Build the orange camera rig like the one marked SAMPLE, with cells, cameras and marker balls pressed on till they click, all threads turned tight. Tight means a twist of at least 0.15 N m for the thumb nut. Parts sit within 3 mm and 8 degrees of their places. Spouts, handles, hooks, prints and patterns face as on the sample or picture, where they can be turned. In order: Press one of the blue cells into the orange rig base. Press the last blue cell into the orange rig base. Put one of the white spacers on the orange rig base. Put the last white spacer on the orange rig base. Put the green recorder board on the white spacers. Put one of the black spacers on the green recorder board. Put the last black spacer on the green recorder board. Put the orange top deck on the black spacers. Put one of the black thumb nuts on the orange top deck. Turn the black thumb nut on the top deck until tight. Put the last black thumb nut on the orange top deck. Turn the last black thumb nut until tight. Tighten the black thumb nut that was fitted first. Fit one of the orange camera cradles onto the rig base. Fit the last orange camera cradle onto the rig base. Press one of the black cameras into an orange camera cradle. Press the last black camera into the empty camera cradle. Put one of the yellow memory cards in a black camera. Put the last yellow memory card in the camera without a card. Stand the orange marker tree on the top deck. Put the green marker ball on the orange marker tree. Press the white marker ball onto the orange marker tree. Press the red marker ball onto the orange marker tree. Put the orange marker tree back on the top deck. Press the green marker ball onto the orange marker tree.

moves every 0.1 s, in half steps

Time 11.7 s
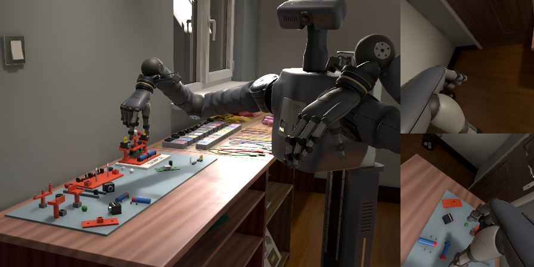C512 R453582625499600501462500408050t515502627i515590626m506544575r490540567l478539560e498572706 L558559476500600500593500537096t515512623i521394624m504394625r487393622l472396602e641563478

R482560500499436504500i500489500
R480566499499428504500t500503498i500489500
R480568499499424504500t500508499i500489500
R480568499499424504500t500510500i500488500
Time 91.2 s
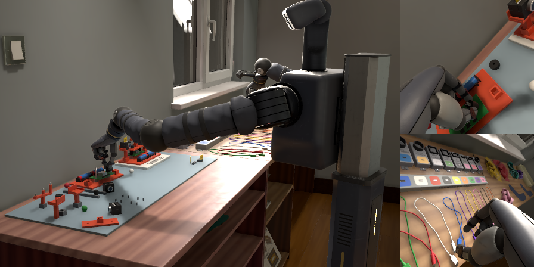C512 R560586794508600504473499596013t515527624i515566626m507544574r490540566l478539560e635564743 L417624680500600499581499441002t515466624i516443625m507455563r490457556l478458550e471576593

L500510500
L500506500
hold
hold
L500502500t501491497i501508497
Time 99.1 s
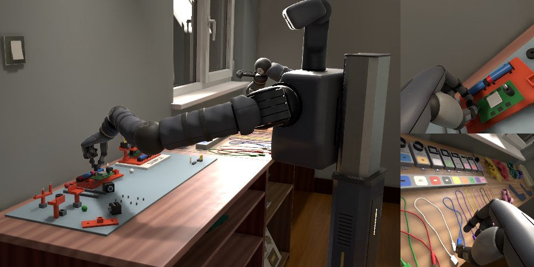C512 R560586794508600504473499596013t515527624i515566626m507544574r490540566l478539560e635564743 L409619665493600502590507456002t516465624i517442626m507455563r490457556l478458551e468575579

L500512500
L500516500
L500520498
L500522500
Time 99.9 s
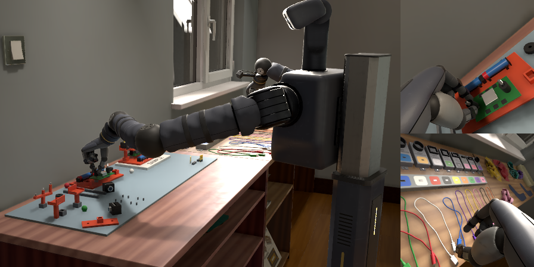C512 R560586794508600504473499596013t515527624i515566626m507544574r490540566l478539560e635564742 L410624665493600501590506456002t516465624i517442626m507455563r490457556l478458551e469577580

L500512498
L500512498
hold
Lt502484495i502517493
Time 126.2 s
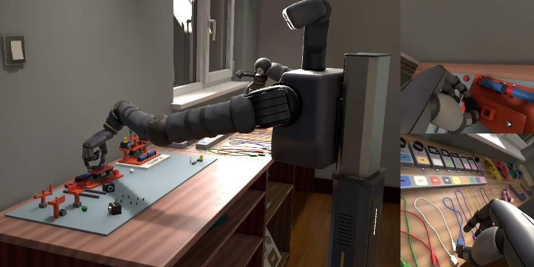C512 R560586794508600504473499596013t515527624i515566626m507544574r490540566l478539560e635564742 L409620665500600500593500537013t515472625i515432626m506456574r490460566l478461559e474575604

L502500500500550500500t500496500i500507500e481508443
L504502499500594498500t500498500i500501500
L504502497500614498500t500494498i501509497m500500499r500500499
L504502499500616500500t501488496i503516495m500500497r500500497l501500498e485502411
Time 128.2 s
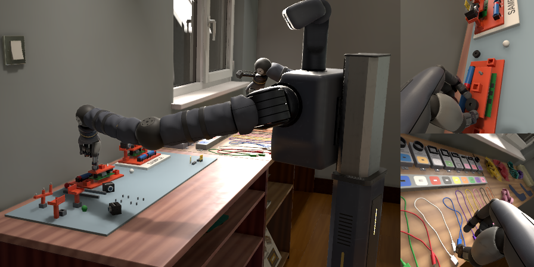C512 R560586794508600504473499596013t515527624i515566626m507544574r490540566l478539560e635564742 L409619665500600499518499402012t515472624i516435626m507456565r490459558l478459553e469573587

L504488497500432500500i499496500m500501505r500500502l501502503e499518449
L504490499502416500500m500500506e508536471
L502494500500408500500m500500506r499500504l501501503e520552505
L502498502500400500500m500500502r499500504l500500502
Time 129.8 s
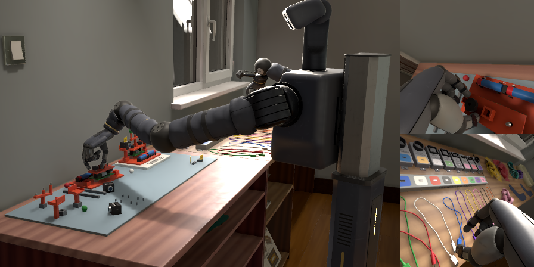C512 R560586794508600504473499596013t515527624i515566626m507544574r490540566l478539560e635564742 L409620665500600500593500537018t514476624i515431626m507457574r490459566l478461560e476580606

L502500500t501495500i500505500
hold
Lt501495500i500506500
L500500500500508500500t500495500i500506500
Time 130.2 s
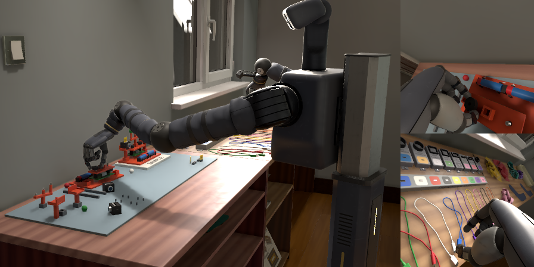C512 R560586794508600504473499596013t515527624i515566626m507544574r490540566l478539560e635564742 L409620665500600500593500537012t515472624i515434626m507457574r490459566l478461560e476580606

L502500500500548500500t500496500i500501500
L504502499500594498500t500499500
L504502497500618498500t500495498i501510497l501500499e478520392
L502500498500620500500t501489496i503518494m500500497r500500497l501500497
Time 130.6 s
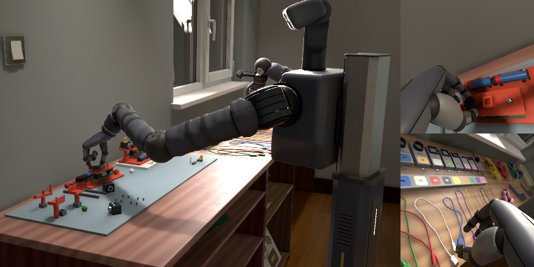C512 R560586794508600504473499596013t515527624i515566626m507544574r490540566l478539560e635564743 L410620664501600499598499482009t515469624i515434626m507456574r490460566l478461560e473584591

L502500500502610500500t502483494i504523492
L502500502502600498500t501483494i503520493m500500497r500500497e491486464
L500498502502592498500t502482494m500500497r500500497l501499497
L498498502502590500500i503518494m500500497
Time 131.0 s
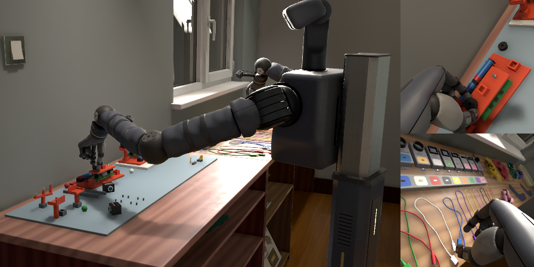C512 R560586794508600504473499596013t515527624i515566626m507544574r490540566l478539560e635564743 L410620665501600499559499419007t515469624i515437625m507456570r490460562l479461556e471582583

L498498502502588500500m500500497r500500497
L499498504502566500500t501483494m500500497r500499497l500500498
hold
Lm500500497r500499497l500500498
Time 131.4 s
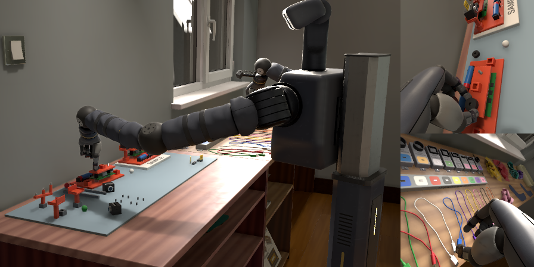C512 R560586794508600504473499596013t515527624i515566626m507544574r490540566l478539560e635564742 L409620665500600500518500402008t516470624i516438625m507456567r490459559l479460554e470577590

L500498498500502500500t501481494m500500497l500499498
hold
hold
Lm500499499r500499499l500499499
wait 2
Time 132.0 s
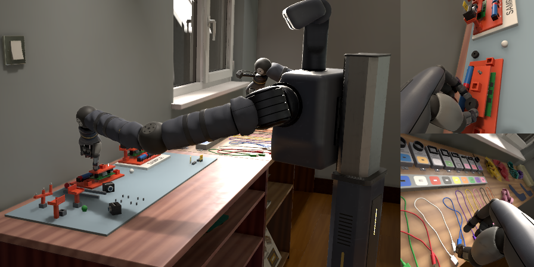C512 R560586794508600504473499596013t515527624i515566626m507544574r490540566l478539560e635564742 L409620665500600500517500401008t516469624i516438625m507455563r490458556l478458551e470577590

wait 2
Lt501487496i502513496
L502496500t500496499i500504499
L502492500t500501500i500499500
L502488500500494500500t500502500i500498500
L502486498500466500500t500503500i500497500
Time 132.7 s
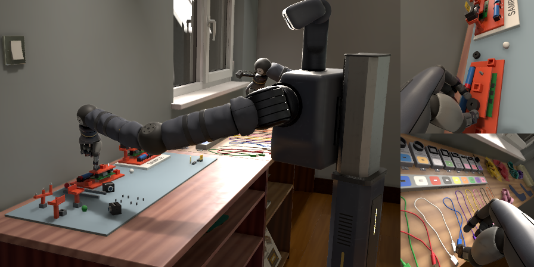C512 R560586794508600504473499596013t515527624i515566626m507544574r490540566l478539560e635564742 L410618665500600500522500402011t516472624i516436626m507455563r490458556l478458551e470577589

L504486497500434500500t500504500i500495500m500500501r500500501e512548467
L504490497500416500500m500501505r500502503l500501501e524564489
L500494500500404500500m500500506r500502506l501502505e525552509
L500498502498396500500m499500506r500501504l500502504
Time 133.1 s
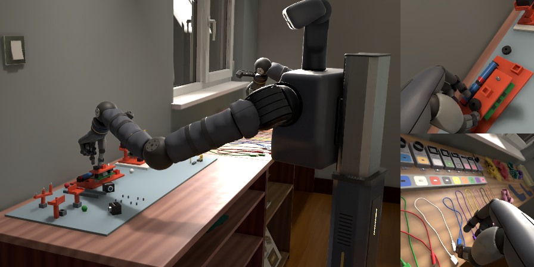C512 R560586794508600504473499596013t515527624i515566626m507544574r490540566l478539560e635564742 L410617665501600500568500427017t516475624i516431626m507456567r490459559l478460552e474587586

L502500502498388500500t499501500m499500506r500500503
L502500502498382502500m500500502r500500502l501502503
L498502504498378502500m500500502l501501503
L496506503498382500500m500500502r500500502
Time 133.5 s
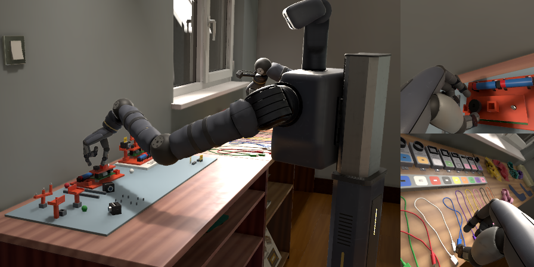C512 R560586794508600504473499596013t515527624i515566626m507544574r490540566l478539560e635564742 L410617665501600501599499514018t515476624i516430626m506456572r490460563l479462557e477588599

L500512502498422502500r500500502
L502518498498468502500r500500502l500500501
Lm500500501r500500502l500500501
L500506498
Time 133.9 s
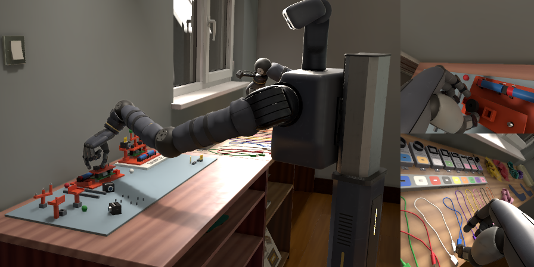C512 R560586794508600504473499596013t515527624i515566626m507544574r490540566l478539560e635564742 L410619665500600500593500537018t515476624i516430626m506456574r490460565l479462559e480584609

Ll500499501
hold
hold
hold
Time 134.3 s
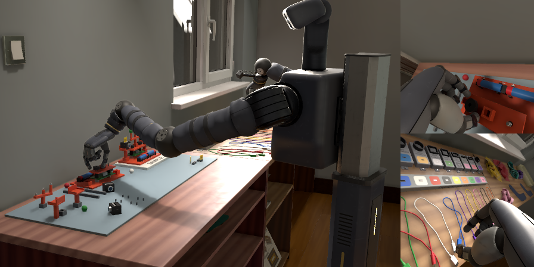C512 R560586794508600504473499596013t515527624i515566626m507544574r490540566l478539560e635564742 L410620665500600500593500537018t515476624i516431626m506456574r490460566l478461559e480584609

L502500498t500496500i499506499
L504500501
Lt500496500i500505500
L502500500500508500500t500496500i500504500
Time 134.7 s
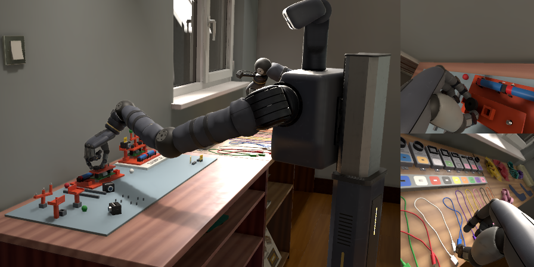C512 R560586794508600504473499596013t515527624i515566626m507544574r490540566l478539560e635564742 L410620665500600500593500537012t515472624i515435625m506456574r490460566l478461559e480585609

L502500500500546498500i500499500
L502500500500588498500t500497500e481532415
L500500498500610500500t500496500
L501500496500614500500t500501500i500501500
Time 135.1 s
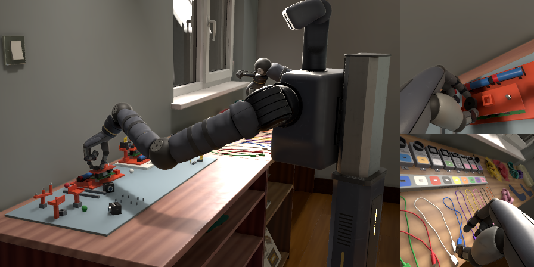C512 R560586794508600504473499596013t515527624i515566626m507544574r490540566l478539560e635564743 L411620665500600499597499475010t516469624i515433625m506456574r490460566l478461559e477590595

L499500496502610500500t500495498i501508498m500500499
L496500498502606500500t500488496i502515496m500500497r500500497l501500497
L496500499502600498500t501483495i503520494e482470482
L496498501502596498500i503518494m500500497
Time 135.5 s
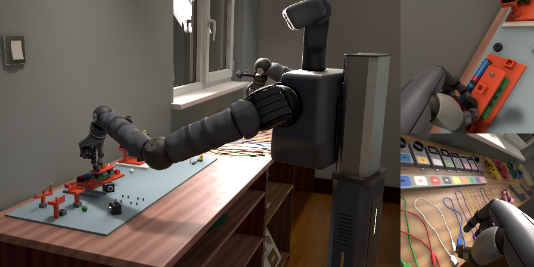C512 R560586794508600504473499596013t515527624i515566626m507544574r490540566l478539560e635564743 L410620665500600499560499420008t515468624i515436625m506456572r490460563l479461557e474587586

L496498501502578500500t501483495m500500497r500500497l501500498
L498498502502544500500m500500497l500500498
Li503516495m500500497r500500497l500500498
L500498500t501482494m500500497r500500497l500500498
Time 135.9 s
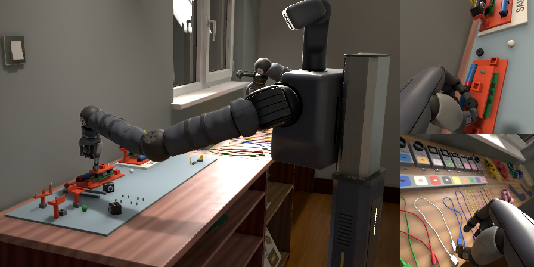C512 R560586794508600504473499596013t515527624i515566626m507544574r490540566l478539560e635564742 L410620665500600500527500404008t515469624i516437625m507456568r491460560l479461555e472582590

hold
Lt501489497i501510497r500500499
Lt500498500i499502500m500500501r500500501l500500501
L502496500t500501500i499499500m500500502
L502492500t500503500i500498500
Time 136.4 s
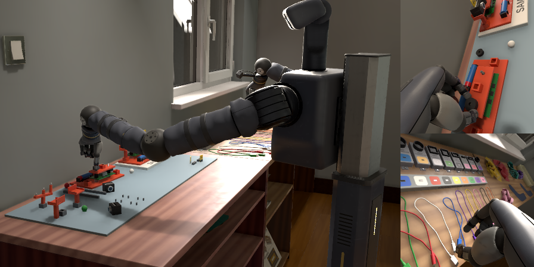C512 R560586794508600504473499596013t515527624i515566626m507544574r490540566l478539560e635564743 L410619665500600500527500404010t515471624i515435626m507456568r491460560l479461554e472582590

L500488500500486500500t500503500i500497500
L500486498500450500500t500503500i500497500
L504488497498420500500t500504500i500498500m500500501r500500502l500500501
L504492499500404500500i500498500m500501503l500500502e513530492
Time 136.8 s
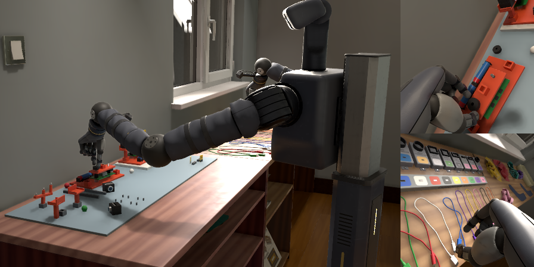C512 R560586794508600504473499596013t515527624i515566626m507544574r490540566l478539560e635564742 L410617665500600499563499422016t515475624i516432625m507456569r491460561l479461555e473585586

L502496502500398500500m500501504l501501502
L501500504500392500500r500500502l501501502
L502500502500388500500m500500502l500500502
L500502502500386500500m500500502r499500502l500500502
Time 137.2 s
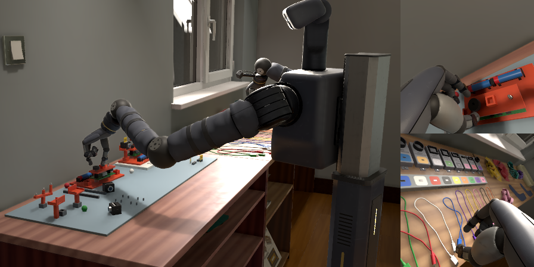C512 R560586794508600504473499596013t515527624i515566626m507544574r490540566l478539560e635564742 L410617665501600500598499480017t515476624i516431626m507457572r491460563l479462557e476588593

L498506502500386500500r499500502
L500512502498418500500l500500502
L502518500498462500500r500500502
L501516496
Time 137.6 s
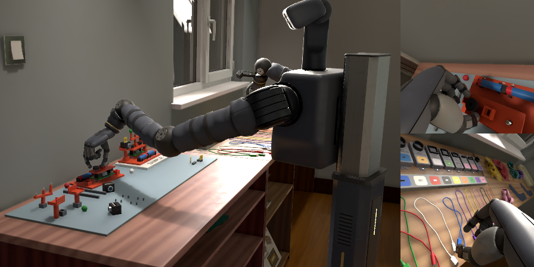C512 R560586794508600504473499596013t515527624i515566626m507544574r490540566l478539560e635564742 L410619665500600500593500537017t515476624i516431626m507457574r490460566l478461560e479584609

hold
hold
hold
hold
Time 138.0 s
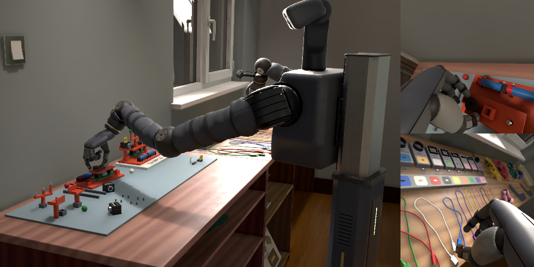C512 R560586794508600504473499596013t515527624i515566626m507544574r490540566l478539560e635564742 L410620665500600500593500537017t515476624i516431626m507457574r490460566l478461560e480584609

hold
L500500500
hold
L502500502
